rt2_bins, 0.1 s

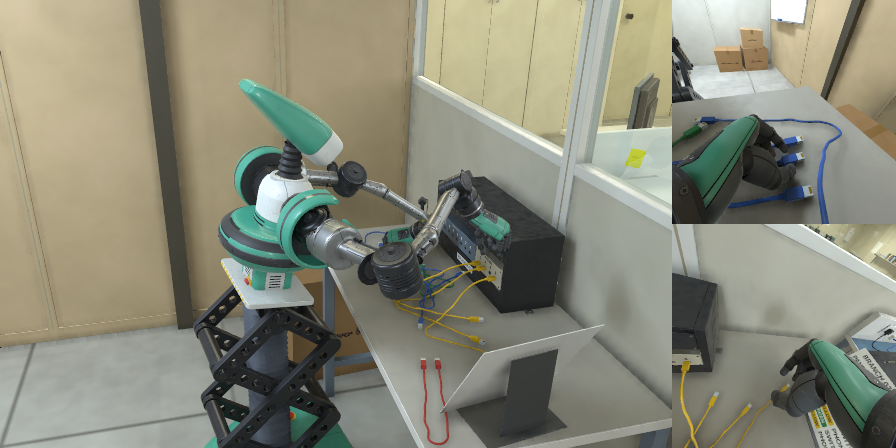R 485 -346 1048, 13 16 -98, 77 -64 0, 14, tips 15 26 124, 15 67 125, 7 44 74, -10 40 66, -21 39 59. L 539 275 779, 14 64 -76, 97 -25 -2, 9, tips 15 -30 124, 15 -65 125, 7 -44 74, -10 -40 66, -21 -39 59. Base. Camera -468 -1511 1776, 37 84 -41, 92 -40 0

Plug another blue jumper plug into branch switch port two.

0 128 128 128 128 128 128 216 128 128 128 128 128 128 128 128 128 128 128 128 128 128 128 128 128 128 128 128 128 245 128 126 128 128 129 128 128 128 128 128 128 128 128 128 128 128 128 128
